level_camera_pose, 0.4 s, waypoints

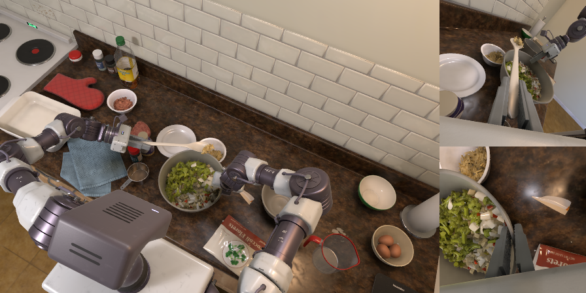R 83 1133 498, -9 96 27, 97 14 -18, 10. L -193 1046 620, 94 35 -6, 6 -32 -95, 15. Camera 1223, 5 86 51, 100 -6 0
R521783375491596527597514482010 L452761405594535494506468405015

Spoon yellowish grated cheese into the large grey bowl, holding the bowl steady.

R521783375493596526597512481000 L445762394593535486498467405000
